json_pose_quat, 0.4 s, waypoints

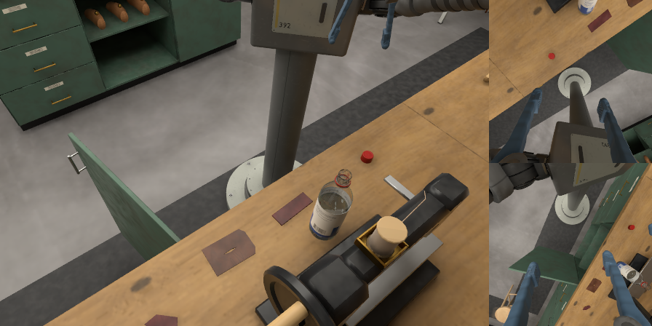R 308 -173 1330, -4 5 -100, 14 99 4, 124. L 320 136 1239, 0 0 -100, 4 -100 0, 111. Camera 1120 -23 1728, -61 -8 -79, -16 99 2
{"right": {"position": [0.308, -0.173, 1.330], "rotation": [0.022, -0.072, -0.997, -0.022], "gripper": 0.124}, "left": {"position": [0.320, 0.136, 1.239], "rotation": [0.001, 1.000, 0.020, 0.001], "gripper": 0.111}}

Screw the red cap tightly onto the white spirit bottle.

{"right": {"position": [0.388, -0.153, 1.260], "rotation": [0.124, -0.222, -0.959, -0.126], "gripper": 0.121}, "left": {"position": [0.343, 0.178, 1.139], "rotation": [0.001, 0.962, 0.273, 0.000], "gripper": 0.093}}
